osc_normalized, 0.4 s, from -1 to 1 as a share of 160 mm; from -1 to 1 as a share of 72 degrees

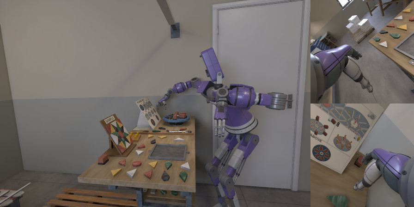R 359 -676 113, 0 0 -100, 85 -53 0, 78, tips 15 0 124, 24 94 126, 7 93 126, -10 40 66. L 415 423 158, 0 0 -100, -64 -77 0, 96, tips 15 12 123, 21 -106 124, 4 -106 125, -13 -107 122. Base. Camera 1043 1265 480, -30 -94 -15, -95 31 -5

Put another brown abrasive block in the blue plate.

[0.400, -0.281, -0.100, -0.007, 0.004, -0.025, -0.62, 0.000, 0.000, 0.000, 0.000, 0.000, 0.000, 0.000, 0.000, 0.000, 0.000, 0.000, 0.000, 0.000, 0.000, 0.000, 0.000, 0.000, 0.000, -1.00, 0.000, 0.000, 0.000, 0.000, 0.000, 0.000, 0.000, 0.000, 0.000, 0.000, 0.000, 0.000, 0.000, 0.000, 0.000]
